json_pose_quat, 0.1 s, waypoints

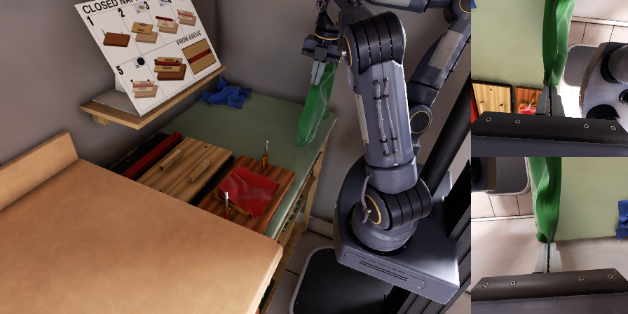R 336 -352 285, 8 -7 -99, 100 2 8, 2. L 342 -119 286, 7 0 -100, -100 0 -7, 2. Base. Camera 161 797 680, 35 -71 -61, -89 -45 1
{"right": {"position": [0.336, -0.352, 0.285], "rotation": [0.054, 0.700, 0.712, 0.001], "gripper": 0.002}, "left": {"position": [0.342, -0.119, 0.286], "rotation": [0.026, -0.706, 0.707, -0.026], "gripper": 0.002}, "base": [0.000, 0.000, 0.000]}

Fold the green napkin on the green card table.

{"right": {"position": [0.280, -0.353, 0.320], "rotation": [0.045, 0.706, 0.707, -0.009], "gripper": 0.001}, "left": {"position": [0.286, -0.118, 0.321], "rotation": [0.015, -0.706, 0.707, -0.016], "gripper": 0.001}}
